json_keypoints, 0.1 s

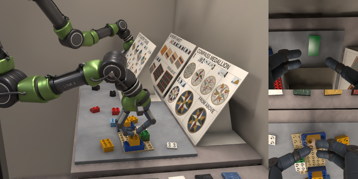R 574 -256 70, -1 -1 -100, -97 -25 1, 9, tips 0 -13 129, 12 12 131, -12 13 131. L 535 636 70, 0 0 -100, 100 6 0, 47, tips 0 33 130, 12 -31 131, -12 -31 131. Base. Camera 568 -1005 495, 0 94 -34, 100 1 3
{"right": {"points": [574.9, -254.8, 189.6, 587.6, -252.5, 69.5, 559.7, -259.6, 69.8], "thumb": [0.0, -13.3, 129.4], "index": [11.5, 12.5, 130.7], "middle": [-11.5, 12.6, 130.7]}, "left": {"points": [535.2, 636.7, 190.2, 567.9, 638.3, 70.0, 501.4, 634.3, 70.3], "thumb": [0.0, 32.5, 129.7], "index": [11.5, -31.1, 130.8], "middle": [-11.5, -31.2, 130.9]}, "base": [0.0, 0.0, 0.000]}

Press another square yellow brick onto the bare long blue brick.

{"right": {"points": [575.0, -255.5, 188.1, 583.8, -253.4, 68.1, 564.5, -258.5, 68.2], "thumb": [0.0, -5.3, 124.4], "index": [11.5, 6.5, 127.7], "middle": [-11.5, 6.6, 127.7]}, "left": {"points": [535.3, 636.7, 190.1, 567.8, 638.3, 70.0, 501.6, 634.4, 70.3], "thumb": [0.0, 32.3, 130.0], "index": [11.5, -31.3, 131.1], "middle": [-11.5, -31.4, 130.8]}, "base": [0.0, -0.1, 0.000]}
